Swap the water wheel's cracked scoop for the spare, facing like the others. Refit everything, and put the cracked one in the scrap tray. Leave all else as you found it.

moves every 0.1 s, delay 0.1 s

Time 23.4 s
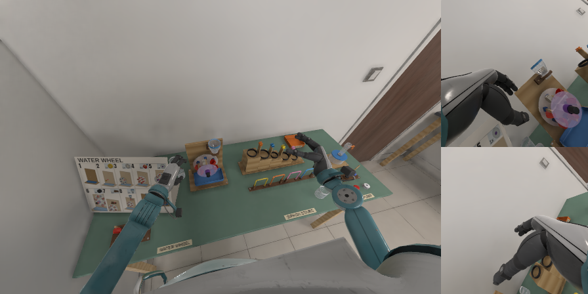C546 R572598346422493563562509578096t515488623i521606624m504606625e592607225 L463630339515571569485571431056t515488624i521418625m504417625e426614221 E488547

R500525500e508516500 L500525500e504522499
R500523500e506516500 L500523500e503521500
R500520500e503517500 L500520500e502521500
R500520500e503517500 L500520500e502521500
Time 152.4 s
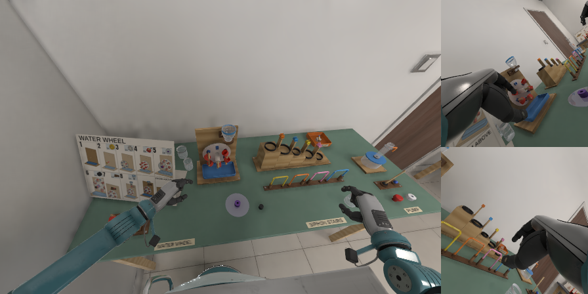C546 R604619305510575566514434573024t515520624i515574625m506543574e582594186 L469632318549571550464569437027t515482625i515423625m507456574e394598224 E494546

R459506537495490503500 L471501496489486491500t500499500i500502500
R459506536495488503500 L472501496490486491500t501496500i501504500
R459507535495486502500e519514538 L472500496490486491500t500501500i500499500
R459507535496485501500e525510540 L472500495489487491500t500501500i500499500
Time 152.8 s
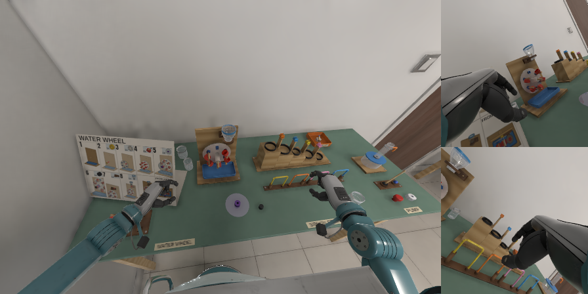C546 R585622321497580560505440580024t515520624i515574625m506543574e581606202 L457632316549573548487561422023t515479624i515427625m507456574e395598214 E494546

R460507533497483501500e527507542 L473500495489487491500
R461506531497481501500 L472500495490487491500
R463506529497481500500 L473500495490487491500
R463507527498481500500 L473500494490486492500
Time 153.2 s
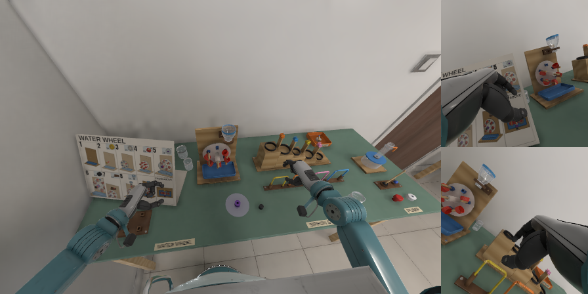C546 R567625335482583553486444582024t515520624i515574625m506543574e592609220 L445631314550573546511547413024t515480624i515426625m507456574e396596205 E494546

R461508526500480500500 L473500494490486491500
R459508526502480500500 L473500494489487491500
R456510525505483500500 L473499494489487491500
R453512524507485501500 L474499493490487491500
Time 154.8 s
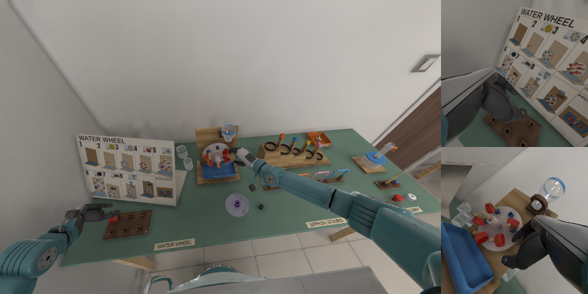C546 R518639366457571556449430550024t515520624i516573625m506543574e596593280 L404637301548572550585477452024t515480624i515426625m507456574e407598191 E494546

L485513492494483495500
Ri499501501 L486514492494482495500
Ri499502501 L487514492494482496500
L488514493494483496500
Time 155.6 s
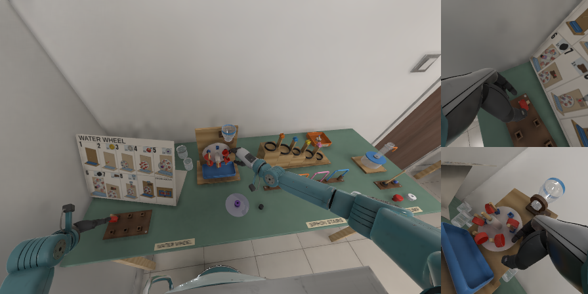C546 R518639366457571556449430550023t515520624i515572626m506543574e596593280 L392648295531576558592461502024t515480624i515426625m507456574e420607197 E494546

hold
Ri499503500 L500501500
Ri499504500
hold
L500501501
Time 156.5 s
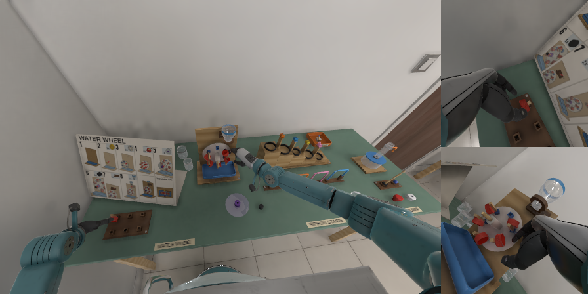C546 R518639366457571556449430550024t515520624i515573625m506544574e596593280 L392652296529576558591460507024t515480624i515426625m507456574e422609199 E494546

L506512508
L505510507500499501500
L503506504
Ri500504500 L501502502500500500500
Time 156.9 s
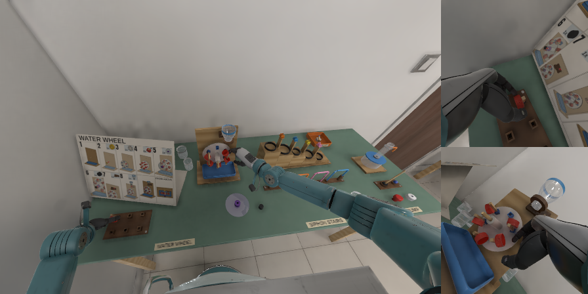C546 R518639366457571556449430550024t515520624i515573625m506544574e596593280 L394657299528577557592461508024t515480624i515426625m507456574e424611202 E494546

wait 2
Lt500498500i500502500
Lt500495500i500504500
Lt500495500i500504500
Lt500495500i500504500
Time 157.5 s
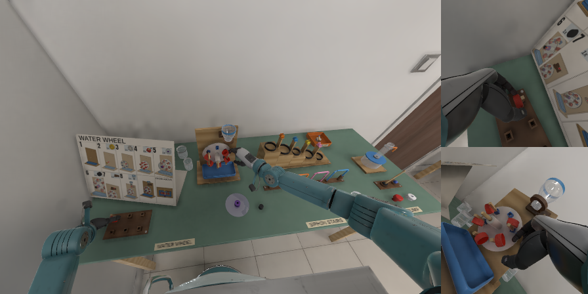C546 R518639366457571556449430550024t515520624i515574625m506544574e596593280 L394657299528577557592461508021t515478624i515428625m507456574e424611203 E494546

Ri499504501 Lt500496500i500504500
Lt500496500i500504500
Lt500500499i499500500
Lt501492498i501508498m500500499
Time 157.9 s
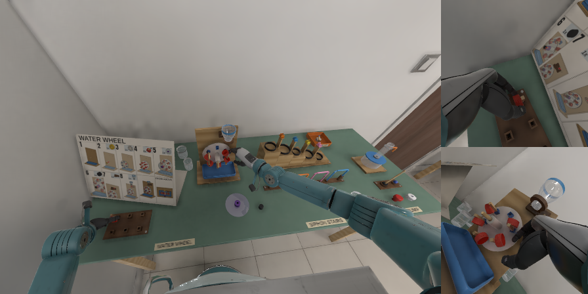C546 R518639366457571556449430550024t515520624i515574625m506544574e596593280 L394657299528577557592461508014t515474625i515432625m507456574e424611203 E494546

Lt501483495i502516495m500500497
Lt502478493i504522492
Lm500500497
Lt502479493i503521493m500500497
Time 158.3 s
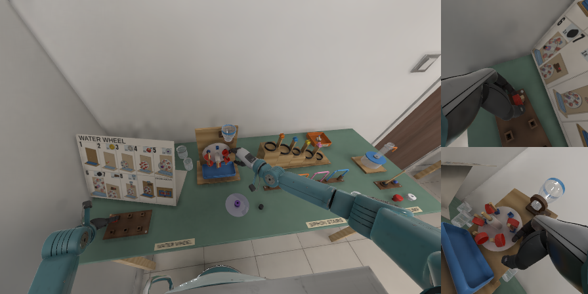C546 R518639366457571556449430550024t515520624i515574625m506544574e596593280 L394657299528577557592461508012t516472624i516433625m507456572e424611203 E494546

Lm500500497
Lm500500497
hold
Lm500500497
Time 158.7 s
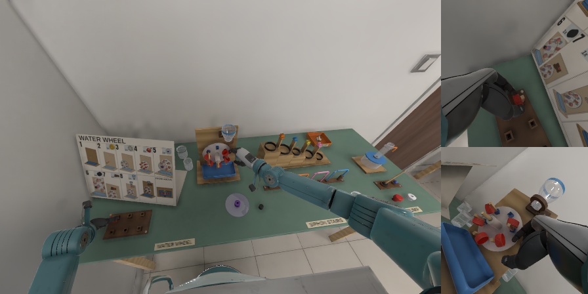C546 R518639366457571556449430550024t515520624i515574626m506544574e596593280 L394657299528577557592461508011t516471624i516433625m507456568e424611203 E494546

L500495500
Ri499504500 L500489500m500500497
L501485501
L503483502500501501500
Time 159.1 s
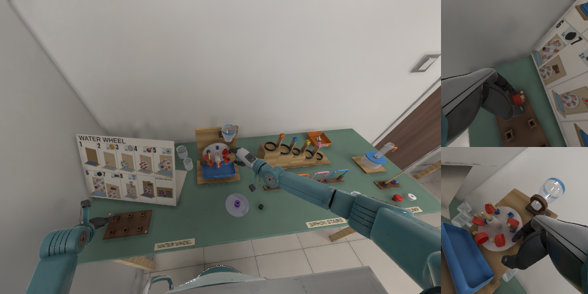C546 R518639366457571556449430550024t515520624i515574625m506544574e596593280 L394655299528577557592461508011t516471624i516433625m507456565e424611203 E494546

L511478506501504504500m500499499
L520474511502507508500e500500501
L528472515503510511500e502501503
L533472517504511513500e504503505
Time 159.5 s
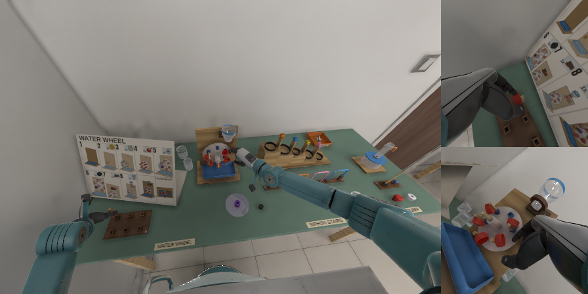C546 R518639366457571556449430550024t515520624i515574625m506544574e596593280 L399645302526578557594467502012t516471624i516433625m507455563e424611203 E494546

L535473518504512513500
L535474518504512513500
L535475518505512513500
Ri499504501 L535477517505512513500
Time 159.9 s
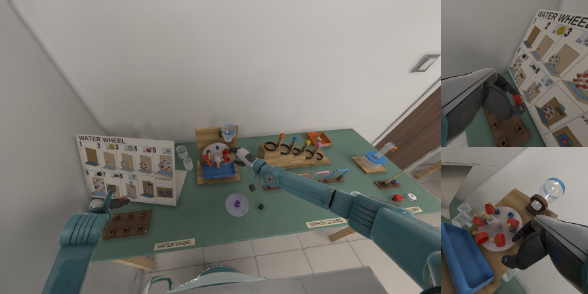C546 R518639366457571556449430550024t515520624i515574625m506544574e596593280 L413633309520579557598486484012t516471624i516433625m507455563e426612207 E494546

L535478517506512512500e502502511
L534479517507513512500
L534481516507513512500
L535483515508512511500
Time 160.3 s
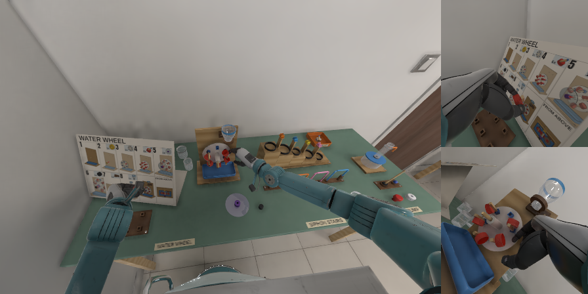C546 R518639366457571556449430550024t515520624i515574626m506544574e596593280 L428623317516578561594507466012t516471624i516433625m507455563e428614212 E494546

L534484514508512511500
Ri499504500 L533485514509512510500e500501509
L533487514509512510500e498501509
L532489513510513510500
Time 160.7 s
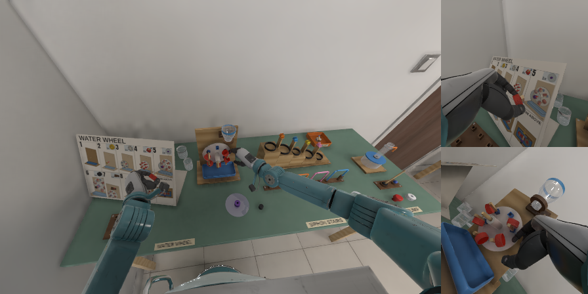C546 R518639366457571556449430550024t515520624i515574626m506544574e596593280 L443616323514572567584528453012t516471624i516433625m507455563e430615216 E494546

L532490513510513510500
L532492513510512510500
L532494513510512510500
L531497512510512510500e497500512
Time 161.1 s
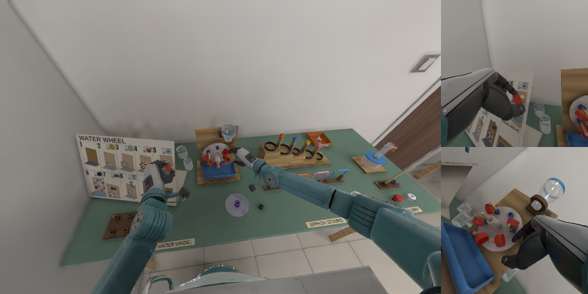C546 R518639366457571556449430550024t515520624i515574626m506544574e596593280 L457611329516565575568547444012t516471624i516433625m507455563e430615219 E494546

L530500513509512510500
L530503513509512510500
Ri500505500 L530505513510512510500
L529508513510512511500
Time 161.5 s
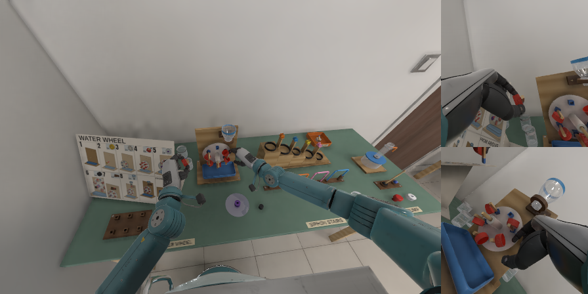C546 R518639366457571556449430550024t515520624i515573625m506544574e596593280 L469610334519558579551563442012t516471624i516433625m507455563e430615224 E494546

L529512514509511511500e501499517
L528515514509511511500e500498521
L528517514509511511500
L527518515509511511500
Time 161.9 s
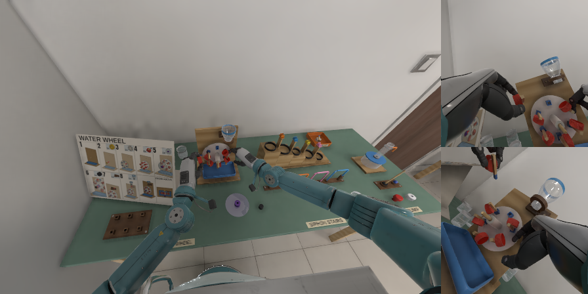C546 R518639366457571556449430550024t515520624i515574625m506544574e596593280 L484615341525548584527580446012t516471624i516433625m507455563e431615232 E494546

Ri499504500 L526517517509511511500
L523516518508510510500
L517513519506508508500
Ri499504501 L511508519504505505500
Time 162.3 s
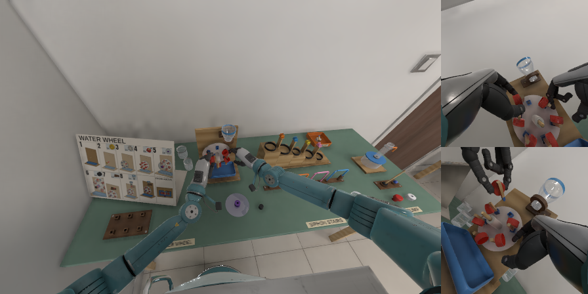C546 R518639366457571556449430550024t515520624i515574625m506544574e596593280 L495622348531541586505589455012t516471624i516433625m507455563e432612245 E494546

L505504516502503503500
L500501513
L499500508
L499500503
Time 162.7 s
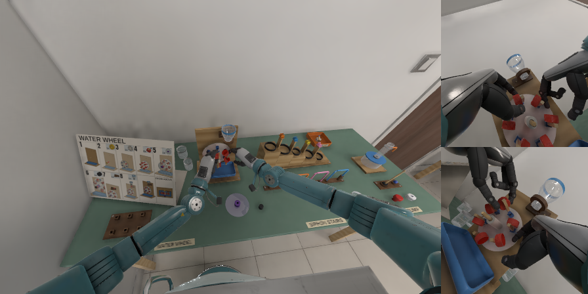C546 R518639366457571556449430550024t515520624i515574625m506544574e596593280 L498624355533539586498591459012t516471624i516433625m507455563e433609254 E494546

hold
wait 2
Ri499504500
L499501501501499499500
L499502501503499499500
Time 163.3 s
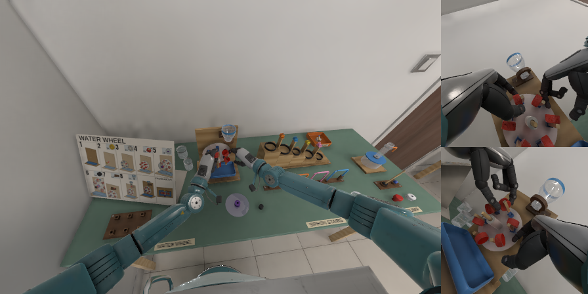C546 R518639366457571556449430550024t515520624i515574625m506544574e596593280 L498624356533540586498591459012t516471624i516433625m507455563e433609255 E494546

L499501502504499500500
L499501503503499500500
L499501503502499500500
L499501503
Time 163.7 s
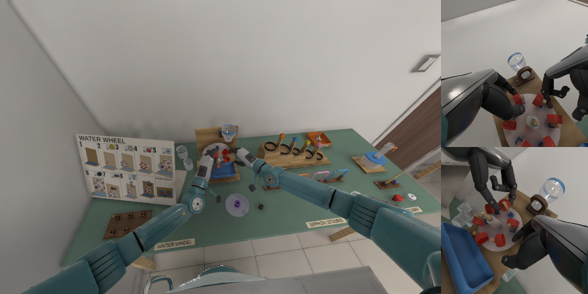C546 R518639366457571556449430550024t515520624i515574625m506544574e596593280 L498624357532535588499593463012t516471624i516433625m507455563e434608256 E494546

L499500504
L499500504
L500500504
L500500504
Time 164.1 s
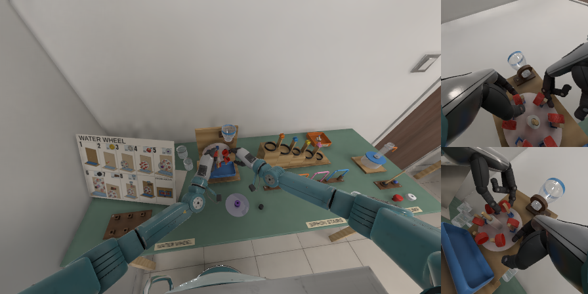C546 R518639366457571556449430550024t515520624i515574625m506544574e596593280 L497624358531535588499593464012t516471624i516433625m507455563e435608258 E494546

L499500505
Ri499503501 L499501505
L499500505
hold
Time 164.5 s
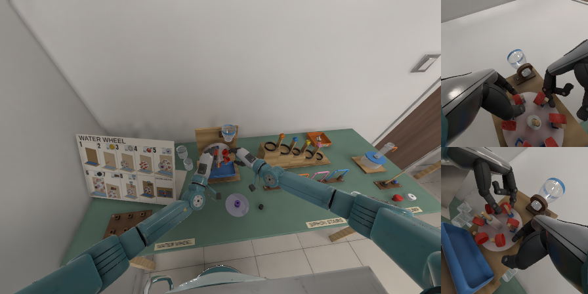C546 R518639366457571556449430550024t515520624i515574625m506544574e596593280 L497624360531535588499593464012t516471624i516433625m507455563e436607259 E494546

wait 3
Ri500504500
hold
hold
Ri499504500 L499500503
L499500505t503470488i505530487
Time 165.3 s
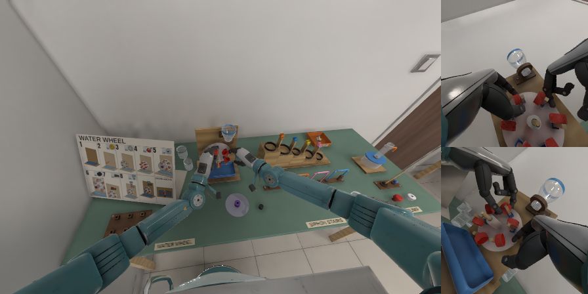C546 R518639366457571556449430550024t515520624i515573626m506544574e596593280 L497624361531535588499593464012t516471624i516434625m507455563e436607260 E494546

L499500507t503468487i505532486
Ri499504500 L499499509
L499499510t503467486
L499499511
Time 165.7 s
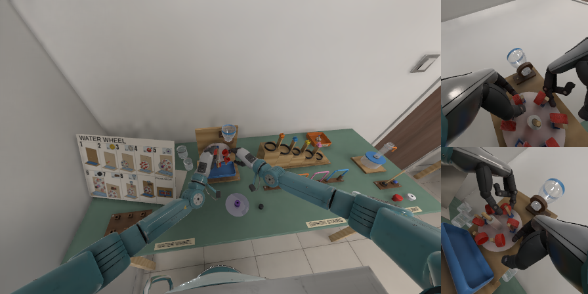C546 R518639366457571556449430550024t515520624i515574625m506544574e596593280 L497624362532535588499593464012t516472624i515435624m507455563e436606261 E494546

hold
hold
hold
R502498495 L499500504t501481494i502515495
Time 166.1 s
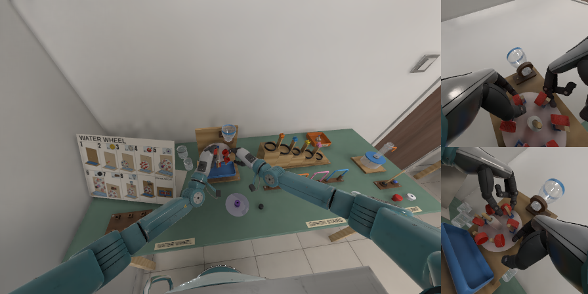C546 R518639366457571556449429550024t515520624i515574625m506544574e596593280 L497624363532535588499593464013t516474624i516437624m507455563e436606262 E494546

R505495487499500500500 L500500500t500499500i500500501
R508495483495500501500i501500500 L500500500t500501500i500499500
R509494485491500503500i501497500 Lt500501500i500499500
R508496491487500505500 Lt500501500i500498500
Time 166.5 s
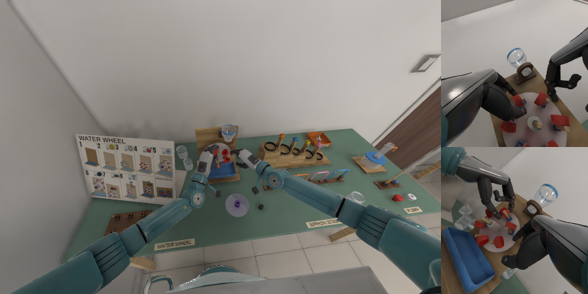C546 R521637360456573553451431553026t515520624i515577625m506544574e599596274 L497624362531535588499593464016t516476625i516435624m507455563e436606260 E494546

R507498496485500506500 Lt500502500i500498500
R506499499483500506500i500499500 Lt500506500i500492501m500501504
R505501500482500506500 L500500499t499505500m500500506
R505502500482500506500e505491509 L498498492t499502500i500496501m500500506
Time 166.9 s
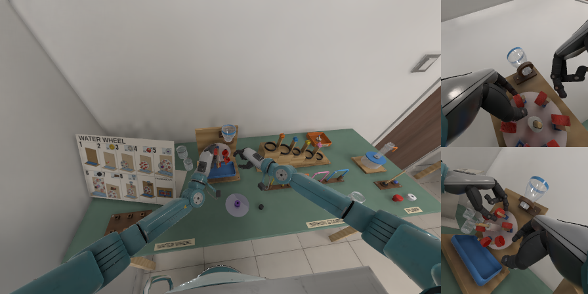C546 R524636358450579535456442568024t515520624i515574625m506544574e602596270 L497624362531535588499593464022t516480625i516430625m507456565e436606260 E494546

R506502500483501506500e505490509 L496496484i499499500m499500506
R506503498483502504500e503493505 L495494479i500499500m499501505
R505503496482503503500 L495493477t500499500i500499500
R506504495482505502500 L493494477501503504500m500500502
